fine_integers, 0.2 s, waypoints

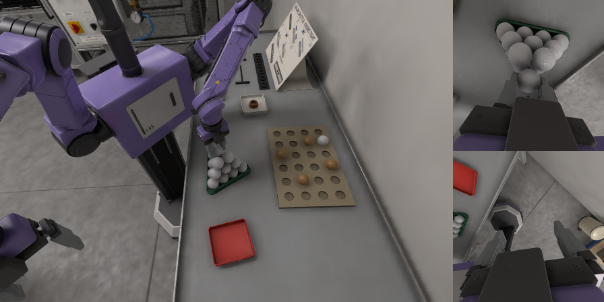R 407 -421 1225, 0 0 -100, 0 -100 0, 94. L 326 62 1006, 0 0 -100, -29 -96 0, 41. Base. Camera 704 -244 1623, -44 41 -80, 74 67 -7
40668,-42134,122450,31416,8,8,9400,32577,6198,100557,-31053,4580,27,4093,0,0,0

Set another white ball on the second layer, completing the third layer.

40662,-42112,122454,31415,9,4,9400,32593,6199,98982,-31077,4607,-20,3122,35,-5,0
